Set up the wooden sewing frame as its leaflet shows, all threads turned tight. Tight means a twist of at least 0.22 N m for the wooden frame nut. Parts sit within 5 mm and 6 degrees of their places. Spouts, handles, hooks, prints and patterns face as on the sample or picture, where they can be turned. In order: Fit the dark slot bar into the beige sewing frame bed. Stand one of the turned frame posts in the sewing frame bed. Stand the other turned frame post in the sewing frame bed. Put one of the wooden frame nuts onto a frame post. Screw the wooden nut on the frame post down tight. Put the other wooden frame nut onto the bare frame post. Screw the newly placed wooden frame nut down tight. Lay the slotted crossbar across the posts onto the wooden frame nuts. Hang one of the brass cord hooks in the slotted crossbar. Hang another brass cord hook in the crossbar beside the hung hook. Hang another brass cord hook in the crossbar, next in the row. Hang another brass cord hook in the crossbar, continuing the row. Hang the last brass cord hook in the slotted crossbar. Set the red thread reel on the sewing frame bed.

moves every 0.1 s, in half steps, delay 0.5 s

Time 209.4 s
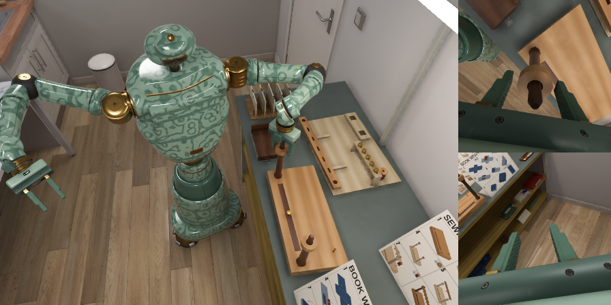C552 R363698361564553444434501425047e314668463 L542737437500600500590500457065e578696499

hold
hold
hold
L500500500500508500490
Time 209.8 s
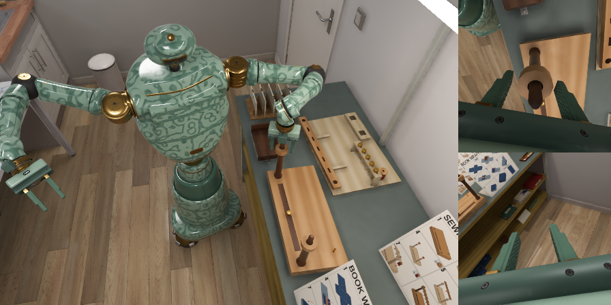C552 R363698361564553444434501425047e314668463 L542737437500600500596500473065e577697498

L500500500500546500490
L500502500500586500500
L500502500500604500500
L500504500499608498500
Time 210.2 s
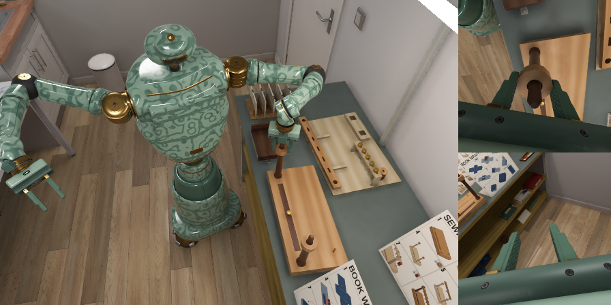C552 R363698361564553444434501425047e314668463 L542737437500600500596500473048e578697498

L500504500499608498500
L501504502499606498500
L501504502497606499500
L502504499497608499500e501486508
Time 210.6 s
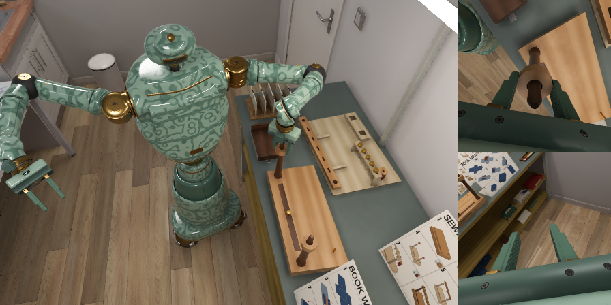C552 R363698361564553444434501425047e314668463 L542737437499600500568500427048e578696499

L502504499499608498500
L501504497499606498500
L499504498497606499500
L500504500497608499500
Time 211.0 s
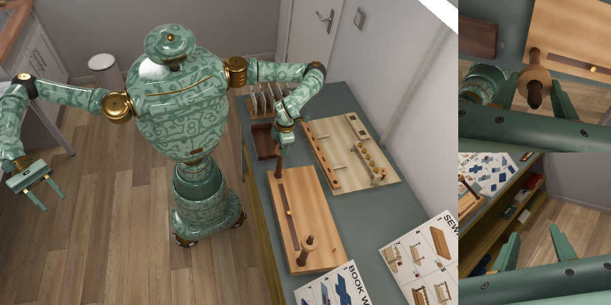C552 R363698361564553444434501425047e314668463 L541737437499600500493500400048e578693499

L500504500497608499500
L502504499498608501500
L502504499498606501500
L500504500498606501500
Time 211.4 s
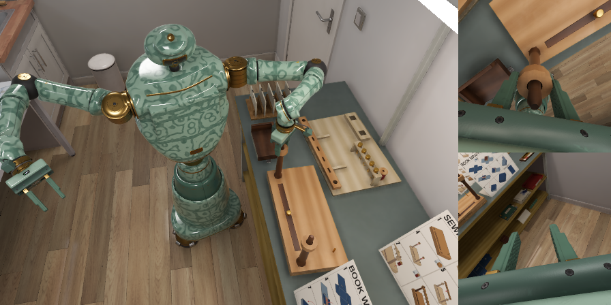C552 R363698361564553444434501425047e314668463 L541737437500600501416500446048e578691499

L500504500498608501500e500490506
L500504500498608501500
L500504500498608501500
L498504501497608499500
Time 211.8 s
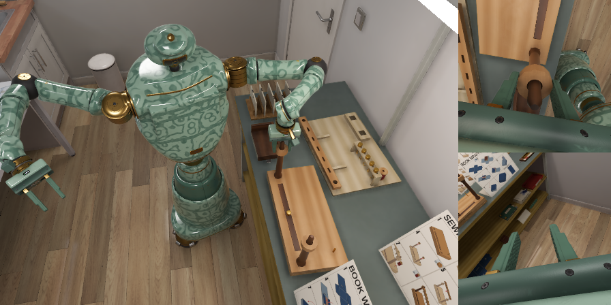C552 R363698361564553444434501425047e314668463 L542738437500600500403500524048e578689500

L498504501499606498500
L499504498500606500500
L501504497500608500500
L500504500498608501500e500488504
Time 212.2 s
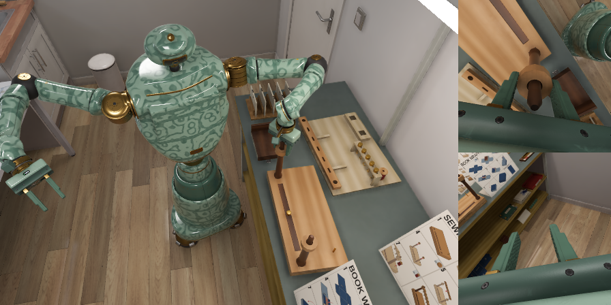C552 R363698361564553444434501425047e314668463 L542738437500600500444500583048e578687500

L500504500497608499500
L500504500497608499500
L500504500498606501500
L499504498498600501500
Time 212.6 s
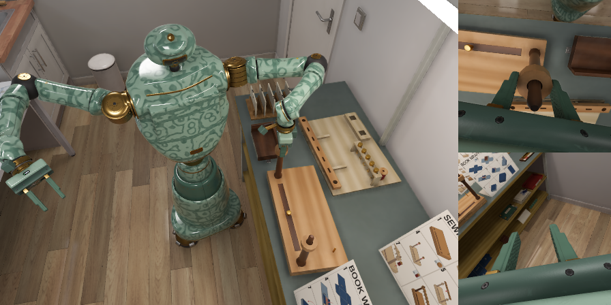C552 R363698361564553444434501425047e314668463 L542738437500600500522500598048e577685500

L499504498498562501500
hold
L500504500498504501500
hold
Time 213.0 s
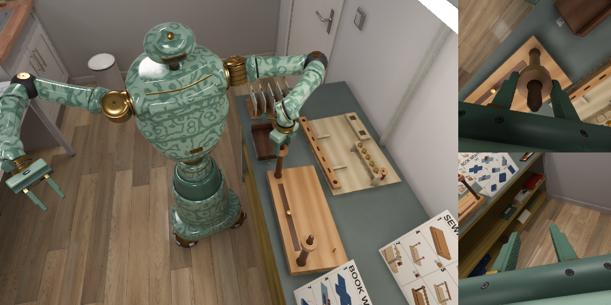C552 R363698361564553444434501425047e314668463 L542738437500600500591500542048e577683501

hold
L500502500498500501516
hold
L500502500
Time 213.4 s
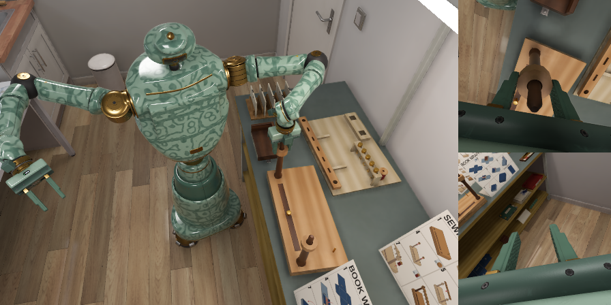C552 R363698361564553444434501425047e314668463 L542738437500600500597500525048e577683500

hold
L498498501500492500500
L500498500500460500500
L500500500500428500500
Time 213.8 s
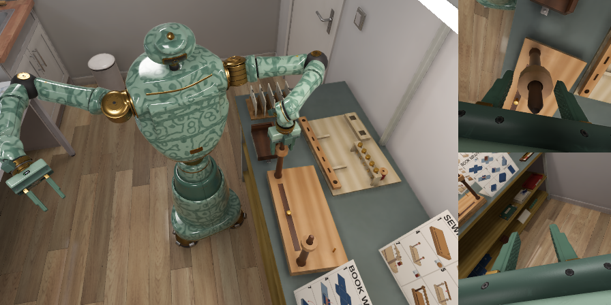C552 R363698361564553444434501425047e314668463 L542739437500600500597500525064e577683501

L501500502501412502500
L499498503499410503500
L500498500498410501500
L500498500500408500500e502498499
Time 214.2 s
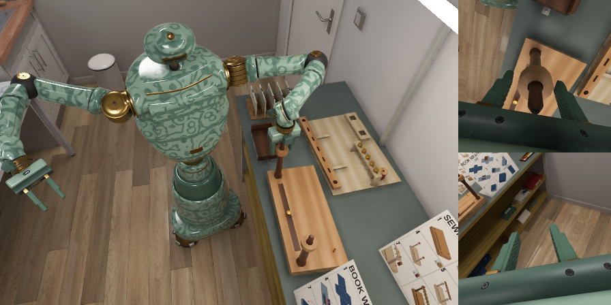C552 R363698361564553444434501425047e314668463 L542739437500600500593500537064e577683501

L500498500501408502500
L498498501501410502500
L499500503501410502500
L501500502500410500500
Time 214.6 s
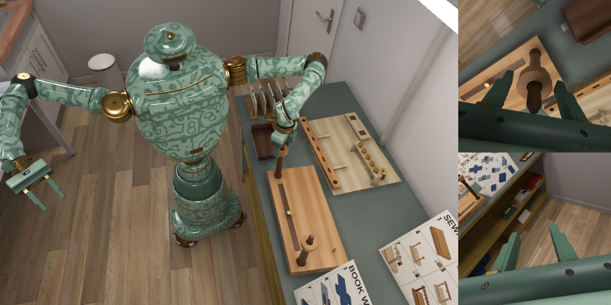C552 R363698361564553444434501425047e314668463 L542738437500600499548501588064e577685501

L501498502500410500500
L498498501500416500500
L500498500500448500500
L500500500500482500500
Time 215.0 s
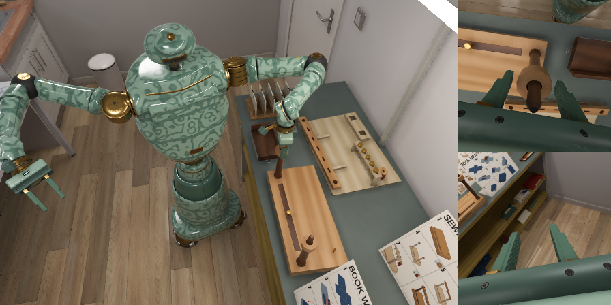C552 R363698361564553444434501425047e314668463 L541738437499600500481500598064e577686501

hold
L501500502500500500482
hold
hold
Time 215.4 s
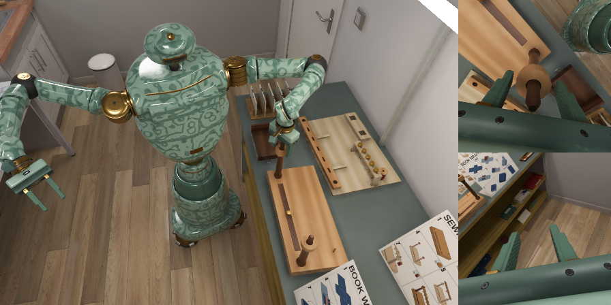C552 R363698361564553444434501425047e314668463 L541738437500600500431500572064e578687500

hold
L500498500500506500500
L500500500500534500500
L500500500500564500500
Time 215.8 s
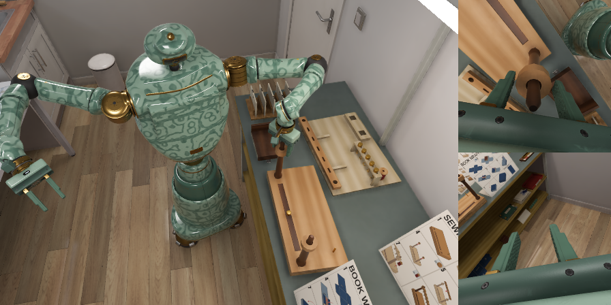C552 R363698361564553444434501425047e314668463 L542738438500600500430500571048e578687501

L500502500499576498500
L498502501497578499500
L498502501500580500500
L498502501500576500500
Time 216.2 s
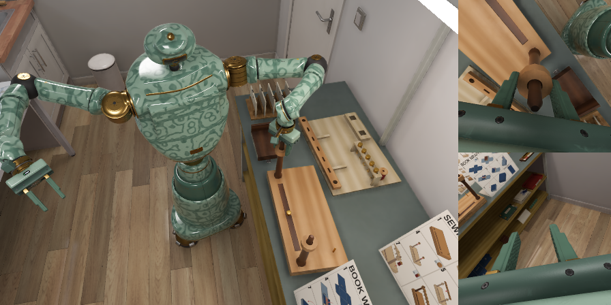C552 R363698361564553444434501425047e314668463 L542738438500600500443500582048e578687501

L500502500499548498500
hold
hold
L500502500498540501500
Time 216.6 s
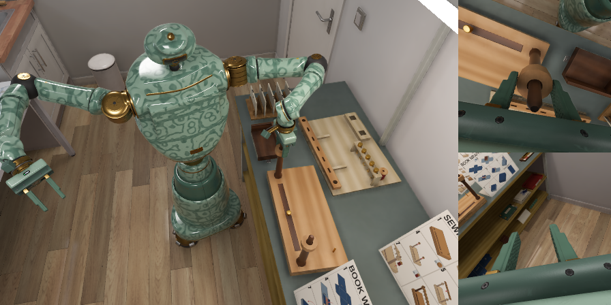C552 R363698361564553444434501425047e314668463 L542738437499600500497500600049e578686501

L500502500498572501500
L500500500499552498500
L498500501499520498500
hold
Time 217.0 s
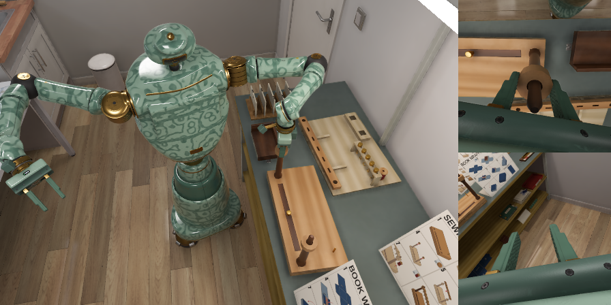C552 R363698361564553444434501425047e314668463 L542739437500600500515500599047e577686500

hold
L500498500
L502494499500500500516
hold
